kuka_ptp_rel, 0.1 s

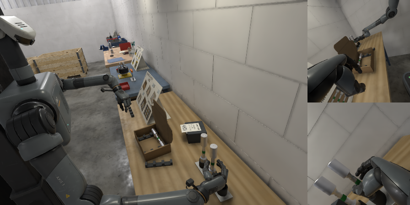R joints 8 25 13 70 120 -37 -10, 650 -348 929, 56 83 0, 83 -56 0, 27, tips 17 25 124, 25 68 125, 6 68 125, -13 41 66. L joints -12 69 1 124 103 -61 -43, 420 263 982, -5 -21 -98, -44 88 -17, 17, tips 16 -24 123, 26 -70 125, 6 -44 75, -13 -40 66. Torso joints 749. Base. Camera 273 -745 1548, 30 83 -48, 91 -40 -13

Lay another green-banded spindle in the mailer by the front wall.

R: GRIP(24.8)
R: SET_thumb({thumb_x -0.1, thumb_y 2.8, thumb_z 0.0})
R: SET_index({index_x -0.2, index_y -2.9, index_z 0.0})
R: SET_middle({middle_x 0.0, middle_y -2.5, middle_z 0.0})
L: GRIP(16.3)
